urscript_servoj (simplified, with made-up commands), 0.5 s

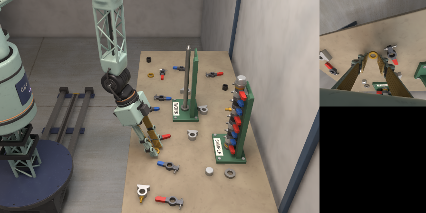R joints 21 57 123 0 -26 0, 741 -267 30, 41 -15 -90, 35 94 0, 41. Torso joints 159. Base. Camera 777 -1170 977, -1 78 -63, 100 1 -1
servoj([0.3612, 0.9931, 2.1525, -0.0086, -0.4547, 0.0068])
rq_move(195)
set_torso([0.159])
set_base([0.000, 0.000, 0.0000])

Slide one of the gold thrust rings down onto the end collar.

servoj([0.3596, 0.9666, 2.1614, -0.0072, -0.4370, 0.0071])
rq_move(217)
